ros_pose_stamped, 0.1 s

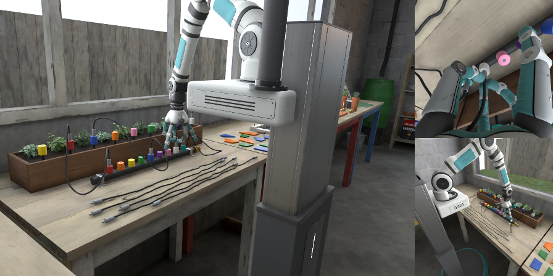R 533 -142 79, 0 0 -100, 100 1 0, 7, tips 0 -11 133, 93 -30 144, 7 10 133, -7 8 133, -97 -32 142. Base. Camera -383 826 455, 59 -77 -25, -78 -62 5
pose: {position: {x: 0.5325, y: -0.1420, z: 0.0795}, orientation: {x: -0.705, y: -0.710, z: -0.002, w: 0.001}}
gripper: {position: 0.0067}
thumb: {thumb_x: 0.0000, thumb_y: -0.0112, thumb_z: 0.1333}
index: {index_x: 0.0928, index_y: -0.0301, index_z: 0.1436}
middle: {middle_x: 0.0072, middle_y: 0.0096, middle_z: 0.1334}
ring: {ring_x: -0.0066, ring_y: 0.0085, ring_z: 0.1334}
little: {little_x: -0.0967, little_y: -0.0317, little_z: 0.1417}
base: {forward: 0.0000, left: 0.0000, turn_left: 0.000}

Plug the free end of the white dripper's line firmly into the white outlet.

pose: {position: {x: 0.5333, y: -0.1440, z: 0.0822}, orientation: {x: -0.705, y: -0.710, z: -0.002, w: 0.001}}
gripper: {position: 0.0185}
thumb: {thumb_x: 0.0000, thumb_y: -0.0187, thumb_z: 0.1326}
index: {index_x: 0.1126, index_y: -0.0367, index_z: 0.1294}
middle: {middle_x: 0.0107, middle_y: 0.0152, middle_z: 0.1328}
ring: {ring_x: -0.0112, ring_y: 0.0151, ring_z: 0.1327}
little: {little_x: -0.1116, little_y: -0.0363, little_z: 0.1303}
